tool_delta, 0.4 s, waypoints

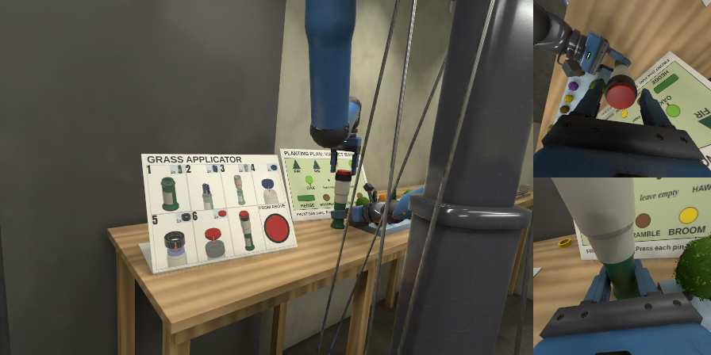R 295 321 1120, -58 31 76, 79 0 61, 42. L 290 156 1113, 3 100 4, -85 0 52, 65. Base. Camera 372, 1 18 98, 100 -7 0

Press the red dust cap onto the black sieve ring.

R500500501500500500519 L499501500500500500501 B500500500
